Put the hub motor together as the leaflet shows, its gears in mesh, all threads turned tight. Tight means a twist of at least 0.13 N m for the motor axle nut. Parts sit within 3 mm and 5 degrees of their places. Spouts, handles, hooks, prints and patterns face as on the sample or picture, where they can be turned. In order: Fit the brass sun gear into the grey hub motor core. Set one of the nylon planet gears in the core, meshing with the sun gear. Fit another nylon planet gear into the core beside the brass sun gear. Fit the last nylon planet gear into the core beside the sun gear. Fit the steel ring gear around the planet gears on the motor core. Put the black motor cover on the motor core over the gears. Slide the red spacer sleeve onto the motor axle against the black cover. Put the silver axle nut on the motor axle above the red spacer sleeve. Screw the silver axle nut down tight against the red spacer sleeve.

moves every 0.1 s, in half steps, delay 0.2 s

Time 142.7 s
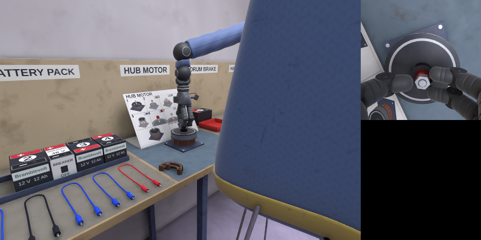C514 R505567494500600500542500409021t500478658i515521660m485521660e599444529

R501498496500406500500
R499498496502404499500
R501498496502406499500e502496499
R501496496500406500500
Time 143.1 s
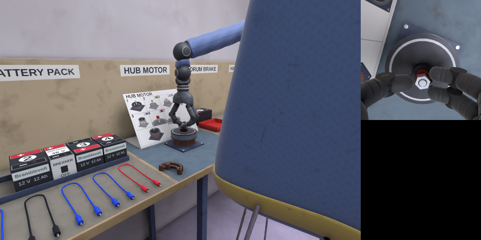C514 R505567494500600500590500457021t500478658i515521660m485521660e599442529

R501496496500406500500e501494498
R501496496500406500500
R501496496502406499500
R501498496502406499500e502496499
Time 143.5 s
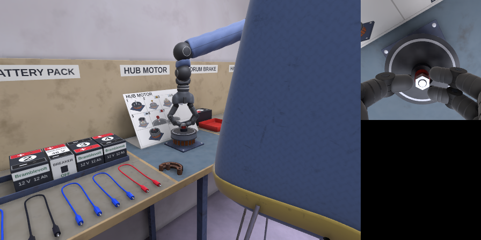C514 R505567494499600500597501526021t500478658i515521660m485521660e598441529

R501498496500406500500
R501496496500406500500
R503496497500428500500e504498499
R501496498500464500500
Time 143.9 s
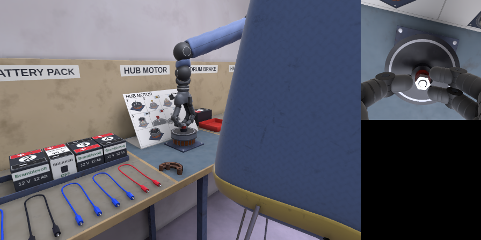C514 R505567493499600500557501582021t500478658i515521660m485521660e598439528

R499496498
hold
Rt500505500i500496500m500496500
hold
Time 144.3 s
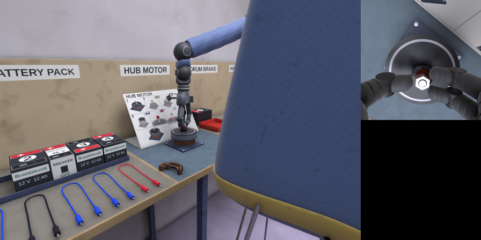C514 R505567493499600499526501597021t500478658i515521660m485521660e598439528

Ri500495500m500495500
Rt500503500i500495500m500495500
Rt500498500i500496500m500496500
Ri500495500m500495500
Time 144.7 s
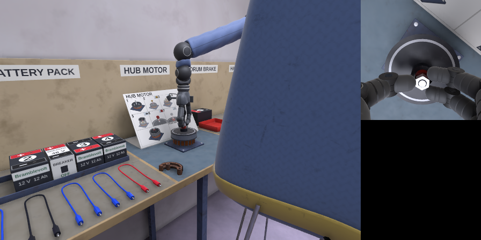C514 R505567493499600499527501596013t500482659i515517660m485517660e598439528

Ri500495500m500495500
Ri500500501m500495500
Ri500501500m500495500
Rm500494500
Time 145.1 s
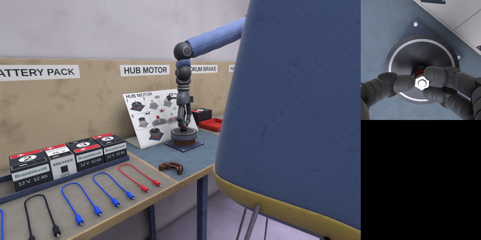C514 R505567494499600499527501596010t500480659i515512660m485513660e598439528

Rt500507497i500494497m500495497
Rt500513494i500489495m500491494
Rt500517490i500486492m500487491
Rt500515492i500487493
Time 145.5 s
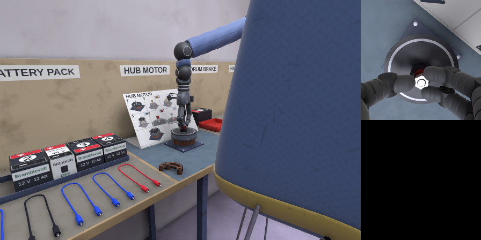C514 R505567494499600499527501596007t500482658i515512660m485511661e598439528

R499498496502522499500t500515492i500486493m500486492
R499498496500560500500
R499498498500586500500i500485492e507508502
R499498498498596501500
R499498498498596499500
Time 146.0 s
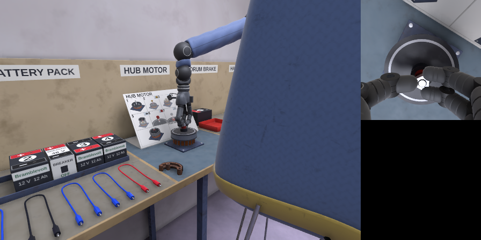C514 R505567493499600500545500589005t500484658i515512660m485511660e598440529

R499498498499598498500e503508503
R499498498500596500500
R499498498500596500500e500506500
R499498498498596501500
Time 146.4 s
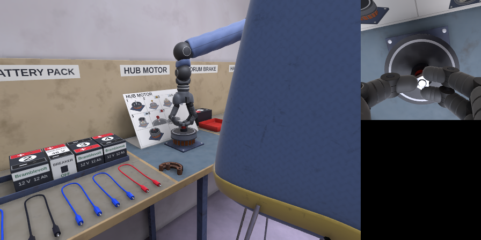C514 R505567494500600500593500537004t500484658i515511660m485510661e598441529

R499498498498596501500e502508499
R499498498500598500500
R499498498500598500500
R499498498499598502500e508512500
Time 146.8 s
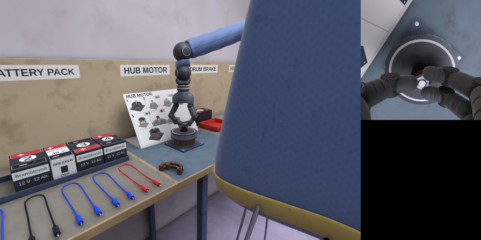C514 R505567494500600500594500467004t500484658i515511660m485510661e598442529

R501498498499596502500
R501498498501596502500
R499498498500596500500e507508502
R499498498498598501500
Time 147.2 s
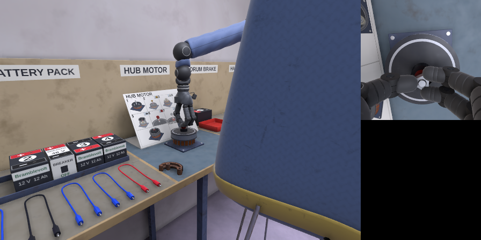C514 R505567494500600501548500412004t500484658i515511660m485510661e599443529

R499498498499596502500e510506499
R501498498501596502500
R501498498501598502500
R499498496501598502500e506512500
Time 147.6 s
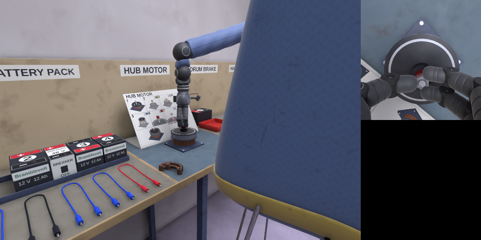C514 R506567494501600500478500402004t500484658i515511660m485510661e599444529

R499498496501588502500
R499498498500572500500
R499498498500560500500e509506502
R499498498501556502500
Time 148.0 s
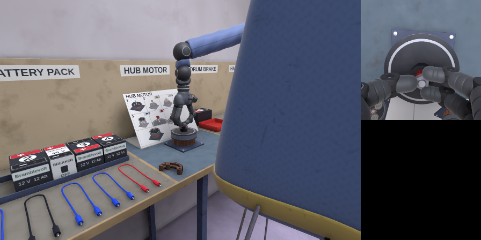C514 R506567494501600500421501439005t500484658i515511660m485510661e599446529

R499498498501556502500
R499498498500556500500e506504500
R499498498500556500500
R499498498501556502500
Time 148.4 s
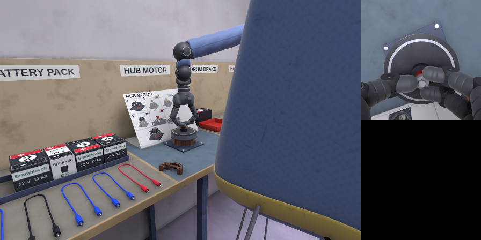C514 R506567494501600499402500479005t500484658i515511660m485510661e600447529

R499498498501556502500
R501498498500556500500e502504499
R499498498502544499500
R499498498502522499500
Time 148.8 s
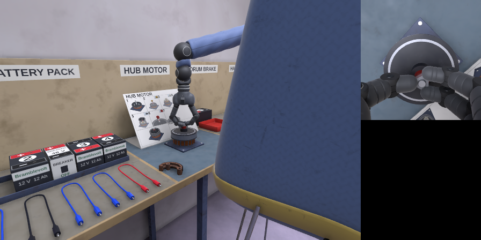C514 R506567494500600499402500519005t500484658i515510660m485511661e601448529

hold
hold
Rt500512493i500490493m500489494
Rt500504498i500496498m500496498
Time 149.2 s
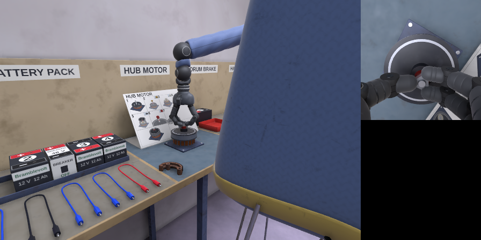C514 R506567494501600500408501538005t500483658i515510660m485511661e600448530

R501498498500502500500t500499500i500501500m500501500
Rt500498500i500502500m500502500
Rt500496500i500504500m500504500
Rt500496500i500505500m500505500
Rt500489501i500514500m500514500
Rt500494500i500516500m500516500
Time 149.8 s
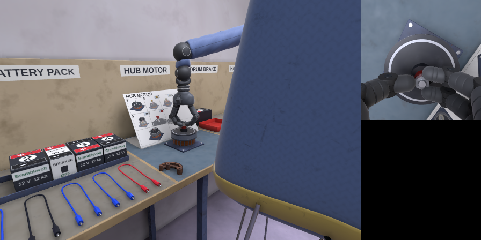C514 R506567494501600499408501539009t500480658i515512660m485512660e600448530

Rt500497500i500515500m500517500
Rt500501500i500505501m500517502
Ri500499500m500517502
R492492502t500501500i500496500m500517503
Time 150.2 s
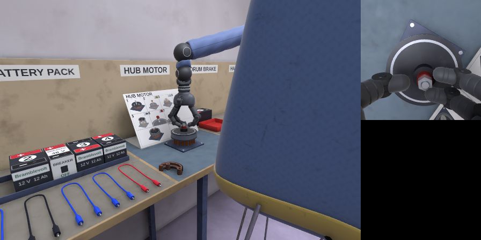C514 R507568493501600499408501539026t500474658i515527659m485517657e600448530

R498496499i500497500m500503502
R501492498m500494501
R503484497m500491500
R501472496
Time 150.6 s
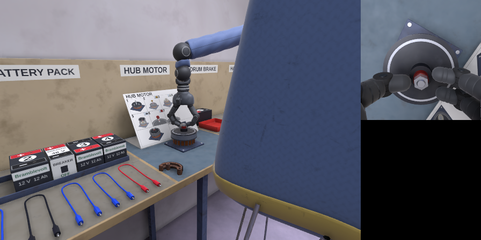C514 R506567494501600499408501539031t500475658i515524660m485532660e600448530

R501462496
R502448493501494502500
R508438490501490502500m500499500e523478494
R515426479500488500500e525470493
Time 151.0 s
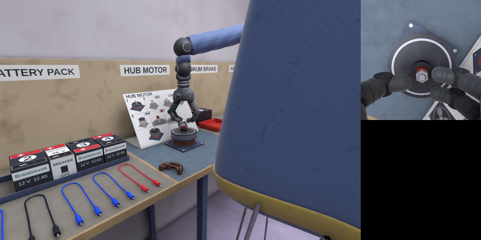C514 R506561494500600499408500539027t500475658i515524660m485524660e602446529

R523420469501488498500e526472495
R532426458501488498500e528478495
R539440452499490498500e529480492
R539456452499490498500e527478493
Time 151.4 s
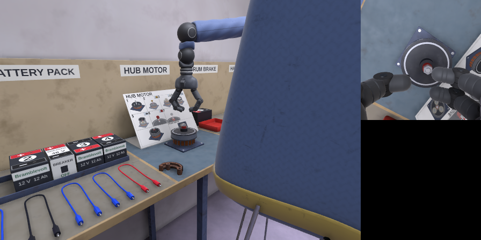C514 R510545489499600500405499530027t500475658i515524660m485524660e606440528

R532470458499488498500e521472492
R519484472e513482494
Re508496498
hold
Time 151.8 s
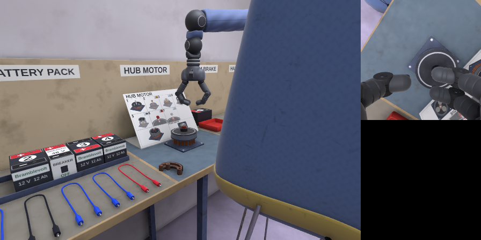C514 R517537480499600500403499522027t500475658i515524660m485524660e611434526

hold
hold
hold
hold
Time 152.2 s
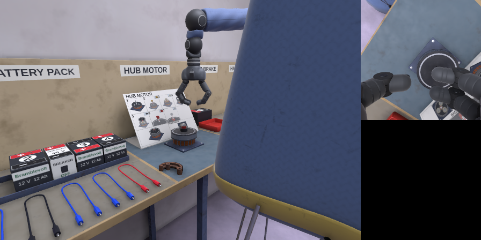C514 R517537480500600500403500522027t500475658i515524660m485524660e611433526

hold
hold
hold
hold
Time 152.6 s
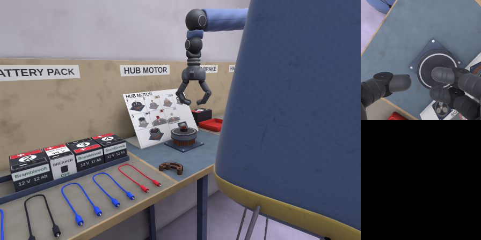C514 R517537480500600500403500522027t500475658i515524660m485524660e611433526

hold
hold
hold
hold
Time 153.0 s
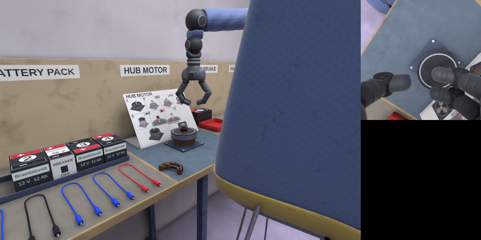C514 R517537480500600500403500522027t500475658i515524660m485524660e611433526

done
